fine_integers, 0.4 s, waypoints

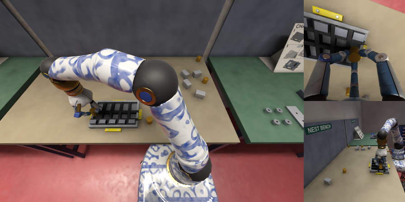R 290 444 938, 0 -1 -100, 25 97 0, 26, tips 0 -21 146, 19 10 146, -18 10 146. Base. Head 0 55. Camera 12 152 1416, 57 0 -82, 0 -100 0
29027,44420,93801,3923,31120,-73,2614,0,-2106,14553,1864,1002,14595,-1818,1049,14631,0,0,0,5,9615

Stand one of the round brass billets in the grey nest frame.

29027,44442,93672,3916,31146,-29,1146,0,-967,14076,266,197,13798,-154,133,13753,-2,-14,0,-17,9602
